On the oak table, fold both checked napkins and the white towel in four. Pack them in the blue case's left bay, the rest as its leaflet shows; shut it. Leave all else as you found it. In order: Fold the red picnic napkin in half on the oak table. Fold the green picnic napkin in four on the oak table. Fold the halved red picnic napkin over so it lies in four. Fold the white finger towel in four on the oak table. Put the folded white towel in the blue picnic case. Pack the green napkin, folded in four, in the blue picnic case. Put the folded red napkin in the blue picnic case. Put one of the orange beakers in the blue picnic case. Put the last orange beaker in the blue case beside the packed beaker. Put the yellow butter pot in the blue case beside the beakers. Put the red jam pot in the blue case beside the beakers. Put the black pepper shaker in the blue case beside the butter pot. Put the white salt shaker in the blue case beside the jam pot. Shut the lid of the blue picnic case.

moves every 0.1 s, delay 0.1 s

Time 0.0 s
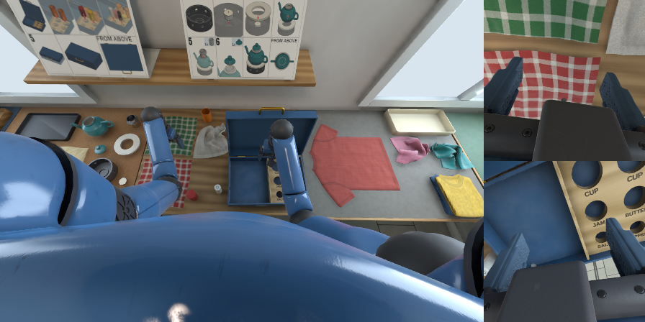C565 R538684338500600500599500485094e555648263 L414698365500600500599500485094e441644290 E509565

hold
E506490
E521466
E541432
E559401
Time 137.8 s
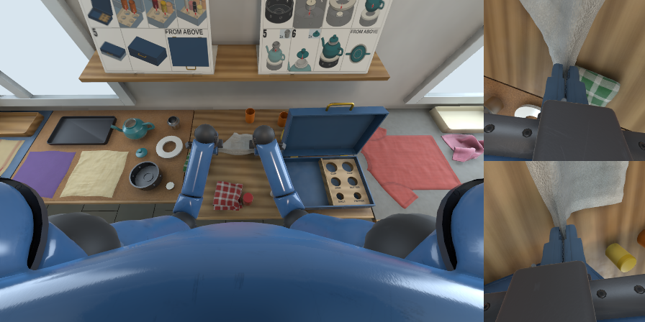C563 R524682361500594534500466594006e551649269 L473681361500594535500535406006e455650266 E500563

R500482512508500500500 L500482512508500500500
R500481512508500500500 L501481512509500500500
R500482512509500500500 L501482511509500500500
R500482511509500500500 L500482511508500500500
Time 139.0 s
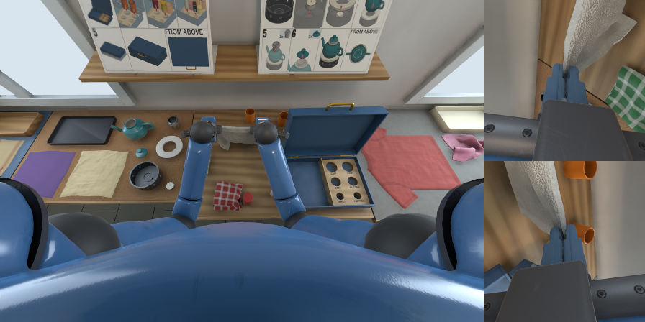C563 R524656375500570571500429570006e551650266 L473655375500570571500571430006e455650265 E500563

R500482508509500499500 L500482507510500500500
R500485506508500500500 L500485506508500500500
R500489504506500500500 L500489504506500500500
R500495502503500500500 L500494503504500500500
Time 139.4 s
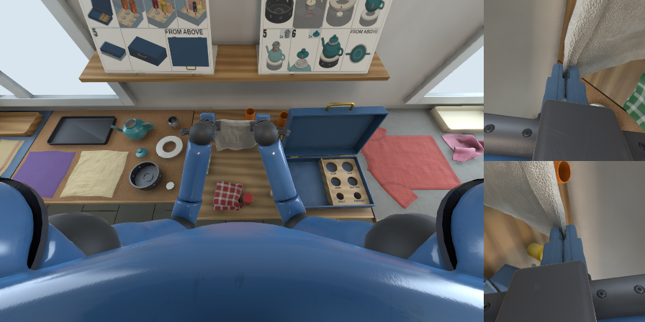C563 R524651377500563578500422563006e551650266 L473650378500562578499578438006e455651263 E500563

hold
L500500500
hold
hold
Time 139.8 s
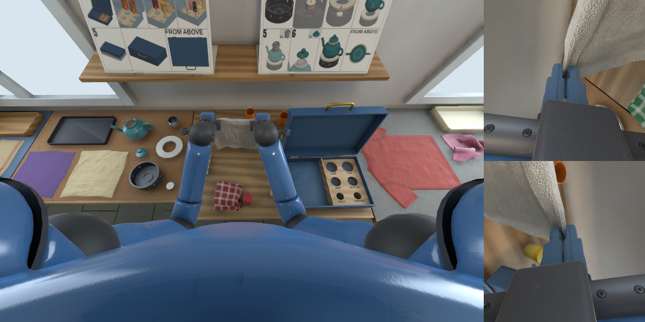C563 R524651378500562578500422562006e551650266 L473650378500561579499579439006e455651263 E500563

hold
hold
hold
hold
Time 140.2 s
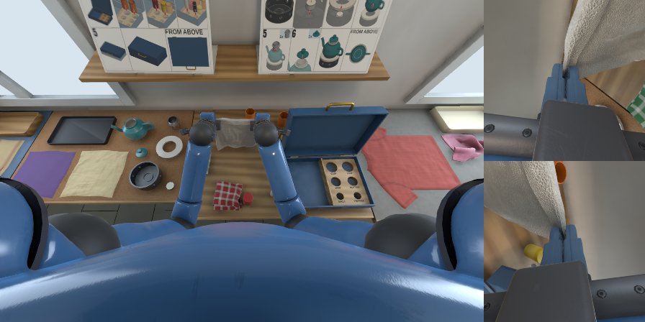C563 R524651378500562578500422562006e551650266 L473650378500561579499579439006e455651263 E500563

hold
hold
R500499501 L500499501
R501499509501500500500 L500500508
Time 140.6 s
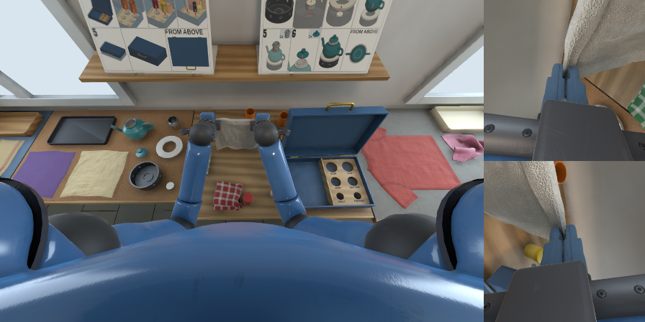C563 R524651378500562578500422562006e551650266 L473650378500561579499579439006e455651263 E500563

R501500517 L500501517
R501501524502501500500 L499501524501500500500
R501501526503501500500 L499503526502500499500
R501501519 L500504519
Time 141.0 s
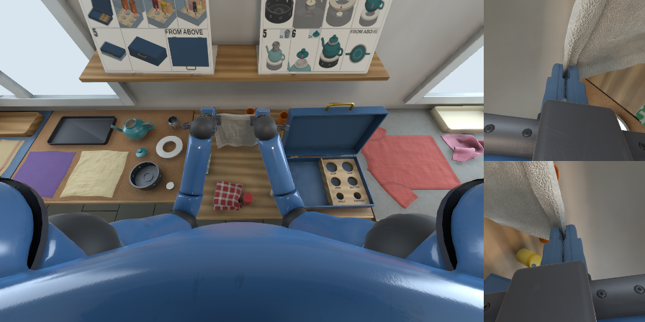C563 R524651387501560580500420560006e549648272 L473650387500560580500580440006e456649270 E500563

R500502509500500500500 L500505508500500500500
R500507497496500500500 L500509496496500500500
R500512488493500500500 L500514488493500500500
R500518482492500500500 L500518482492500500500
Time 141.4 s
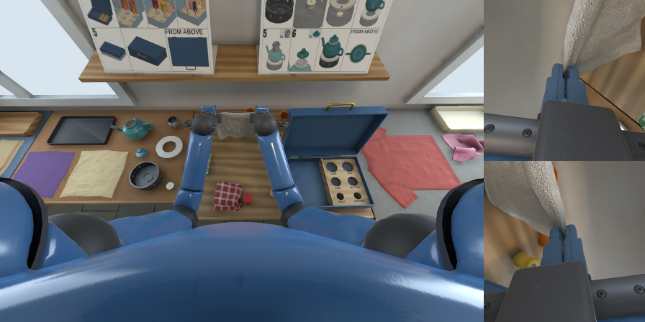C563 R524654388501564577500423564006e549648273 L473655387500565576500576435006e456649271 E500563

R500521479492500500500 L500520479492500500500
R500520479492500500500 L500520479492500500500
R500518480492500501500 L500518480492500500500
R500517480492500501500 L500516480491500500500
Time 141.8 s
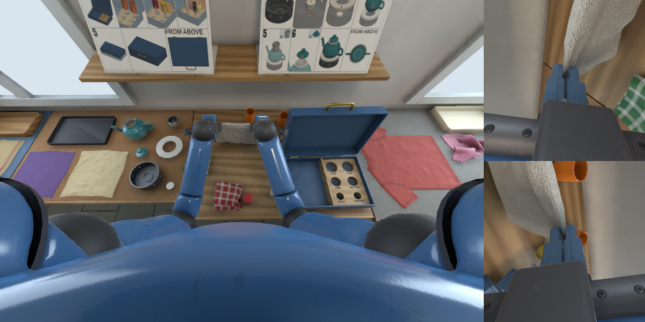C563 R524664378500574567501433574006e551649269 L473664377500574567500567426006e455650266 E500563

R500516480492500500500 L500515480492500500500
R500515481492500500500 L500515480492500500500
R500515480492500500500 L500515480492500500500
R500514479492500500500 L500514480492500500500
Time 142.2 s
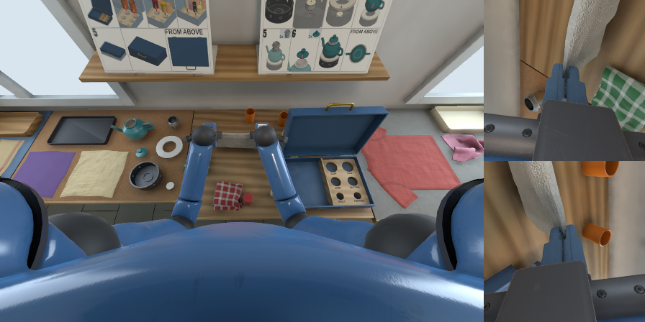C563 R524670370500581559501441581006e552650265 L473670370501581559500559419006e455651263 E500563

R499514479492500500500 L500514479492500500500
R499514479492500500500 L500513479492500500500
R500513479492500500500 L500513479492500500500
R500512479492500500500 L500513479492500500500
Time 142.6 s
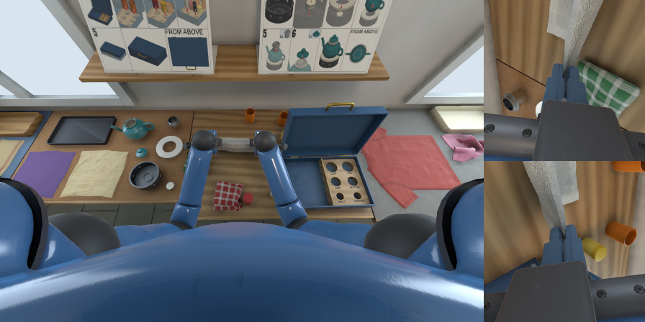C563 R524676361500587549501451587006e553651262 L473676361500587549500549413006e454651259 E500563

R500512479492500500500 L500512478492500500500
R500512478492500500500 L500511478493500500500
R500511478493500500500 L500511478493500500500
R500510478494500500500 L500511478493500500500
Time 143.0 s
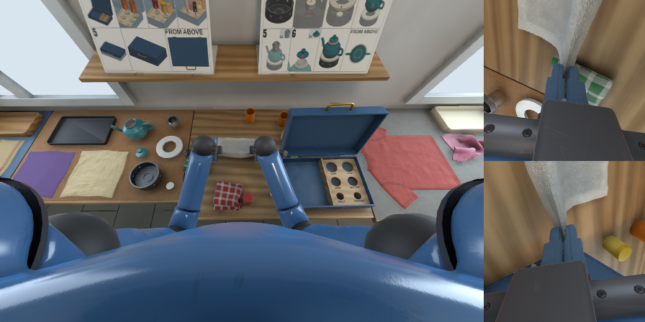C563 R524682350500592538501462592006e554651258 L473682350501593537500537407006e453652255 E500563

R500511478493500500500 L500510478493500500500
R500511478493500500500 L500510477493500500500
R500510477494500500500 L500510477494500500500
R500509477494500500500 L500509477494500500500
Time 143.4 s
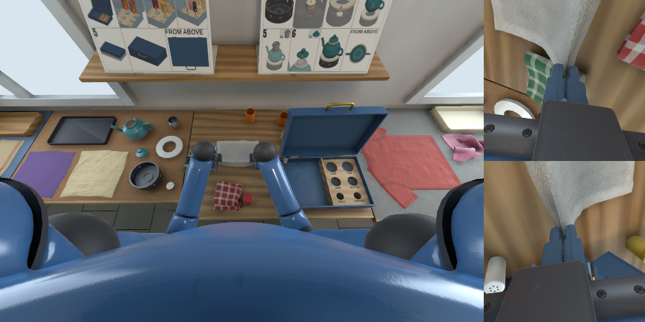C563 R524687340500596529501471596006e556652253 L473687340501596528500528404006e452652250 E500563

R500509477493500500500 L500509477493500501500
R500509476493500500500 L500509477494500500500
R500508477494500500500 L500508477494500500500
R500506481495500500500 L500506481495500500500
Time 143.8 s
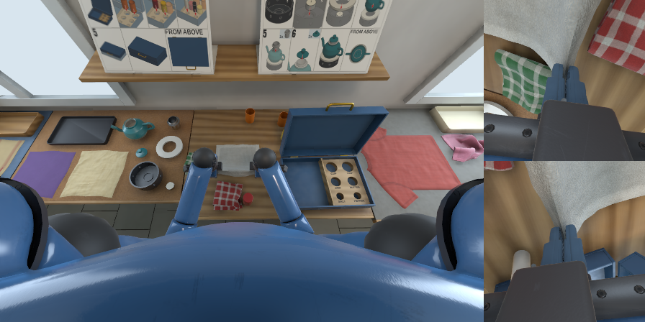C563 R524691330500598520501480598006e558652249 L473690330500598520500520402006e450652245 E500563

R500504487496500500500 L500504487496500500500
R500502493 L500502493
hold
hold
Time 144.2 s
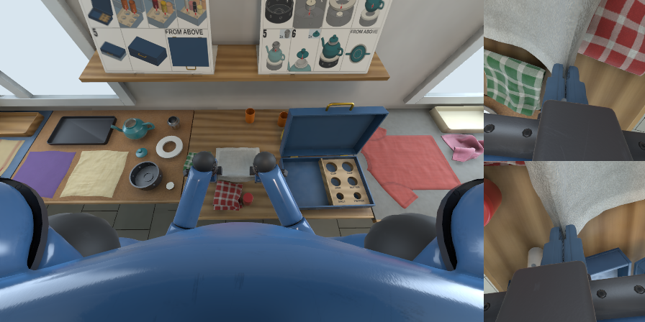C563 R524691328500598518501482598006e559652248 L473691327500599517500517401006e449652243 E500563

hold
R500500504499500500500 L500500504499500500500
R500500509498499500500 L499500509498500500500
R499500514497499500500 L499500515497500500500
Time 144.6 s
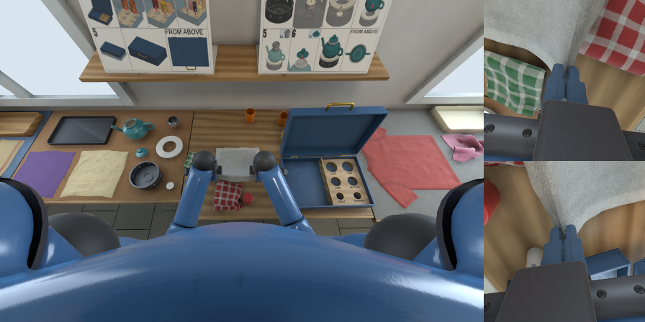C563 R524691330500599516500484599006e557652250 L473691330500599515500515401006e450652246 E500563

R499500518497500500500 L499500518497500500500
R499500519496500500500 L499500519497500500500
R499500519496500500500 L499500519496500500500
R499500518497500500500 L499501519496500500500
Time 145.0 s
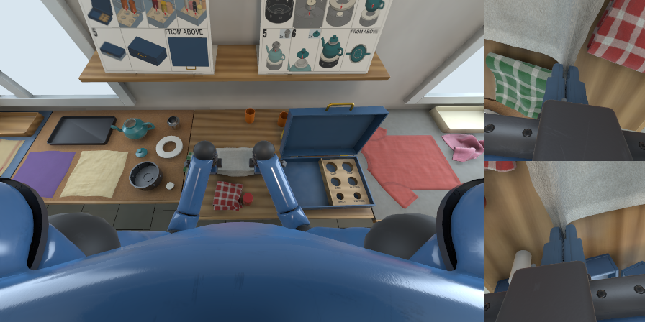C563 R524692337500599511500489599006e554651259 L472691337500599510500510401006e453652256 E500563

R499501518497500500500 L500501518497500500500
R500501518496500500500 L500501518497500500500
R499501518495500500500 L499501518496500500500
R499502518495499500500 L498502518494500501500
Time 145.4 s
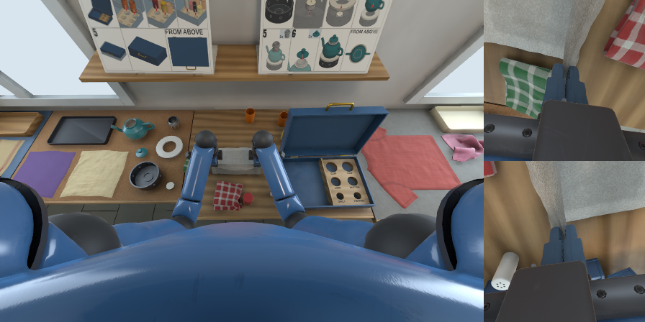C563 R523692346500600503500497600006e550649269 L472692346500600504500504400006e455650266 E500563

R499503518494500500500 L499503518493500501500
R499505518493500500500 L499505518493500500500
R499506518493500500500 L499506518493500500500
R499507518493500500500 L499507518493500500500
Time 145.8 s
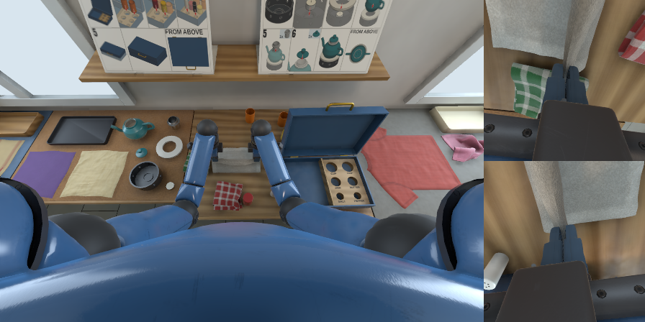C563 R523695354500600493500507600006e548645281 L471695354500600492500492400006e457646279 E500563

R499507517493500500500 L499507517494500500500
R499508516493500500500 L499508516494500500500
R499510516494500500500 L499510515493500500500
R499511515494500500500 L500511515493500500500
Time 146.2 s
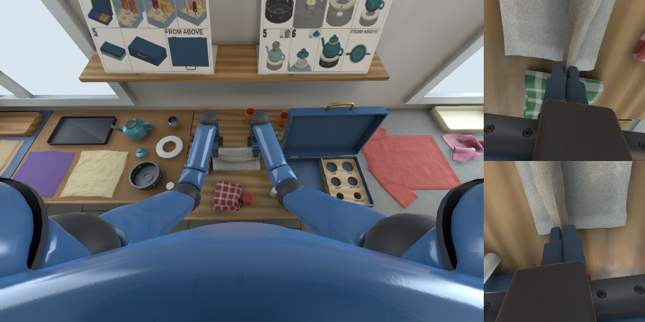C563 R522699361500599483499517599006e545638294 L471698361500599483500483401006e458640292 E500563

R499512514494500500500 L500512514494500500500
R500513513494500500500 L500513513494500500500
R500514510494500500500 L500514511494500500500
R500512508495500500500 L500512508496500500500
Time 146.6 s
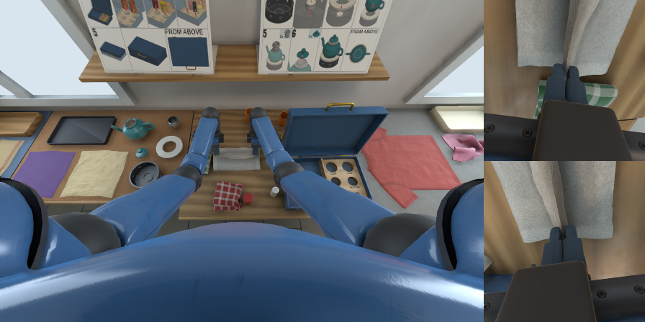C563 R522704366500596474499526596005e542628307 L471704366500596473500473404006e460631305 E500563

R500509505497500500500 L500508505497500500500
L500504502
hold
hold
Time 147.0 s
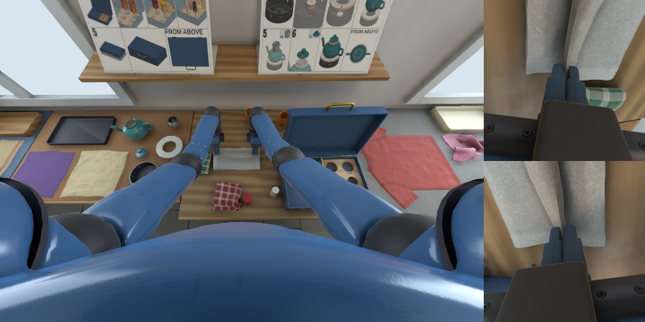C563 R522707368500596471499529596006e541623312 L471707368500596471500471404006e460627309 E500563

hold
hold
hold
L499500500
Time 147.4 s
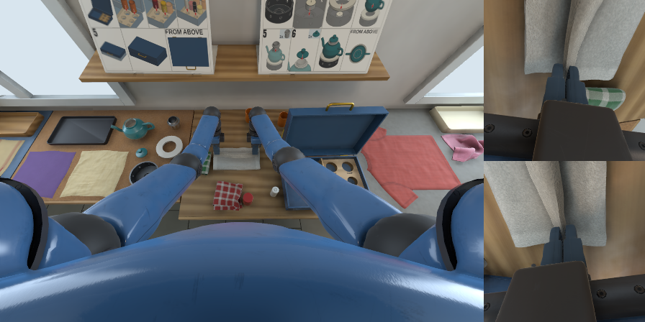C563 R522707368500596471499529596006e541623312 L471707368500596471500471404006e460627309 E500563

hold
hold
hold
R501500500500500500508 L500500500500500500508
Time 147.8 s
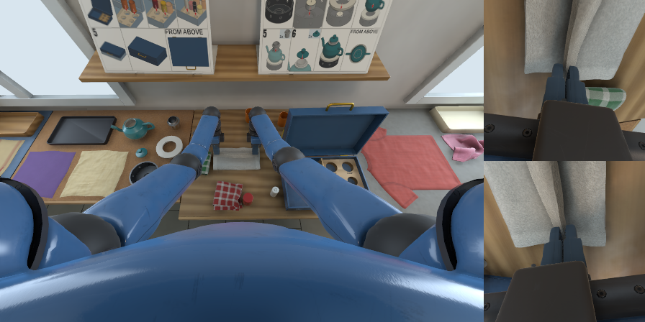C563 R522707368500596471499529596005e541623312 L471707368500596471500471404006e460628309 E500563

R501500500500500500536 L500499500501500500536
R501498502502500500500 L500498501502500500500
R501497503503501500540 L501497503504500500540
R500495504505501500500 L501495505506500500540
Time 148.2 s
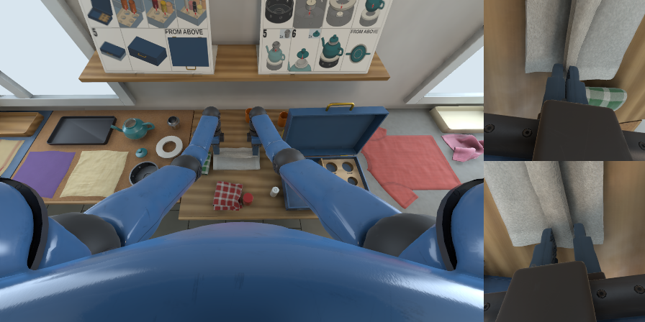C563 R523706368500596473500527596038e542624310 L471706368500597474500474403017e460629307 E500563

R500493507507500500500 L500494506507500500533
R500492507508500500500 L500492507507500500500
R500490507508500500500 L500490507508500500500
R500489506507500500500 L500488506508500500500
